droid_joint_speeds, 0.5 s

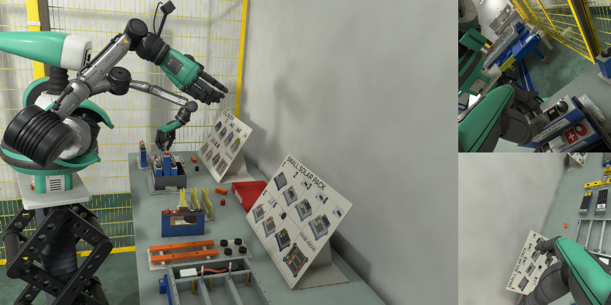R joints 70 120 -12 128 96 -84 144, 335 -405 568, 90 24 -36, 8 -91 -41, 96, tips 15 -12 123, 21 106 124, 4 106 125, -13 107 122, -28 104 102. L joints 109 21 -126 65 133 -109 -163, 462 184 174, -9 -4 -100, 96 -28 -7, 7, tips 15 -35 124, 24 -57 125, 5 -57 125, -10 -43 56, -22 -42 51. Torso joints 322. Base. Camera -162 -1240 700, 53 78 -33, 84 -54 7

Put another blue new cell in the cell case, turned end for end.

[0.00, 0.00, 0.00, 0.00, 0.00, 0.00, 0.00, 0.00, 0.000, 0.000, 0.000, 0.000, 0.000, 0.000, 0.000, 0.000, 0.000, 0.000, 0.000, 0.000, 0.000, 0.000, 0.000, -0.02, -0.01, -0.01, 0.00, -0.02, 0.01, 0.02, 1.00, 0.000, 0.000, 0.000, 0.000, 0.000, 0.000, 0.000, 0.000, 0.000, 0.000, 0.000, 0.000, 0.000, 0.000, 0.000, 0.000, 0.000, 0.000, 0.000]
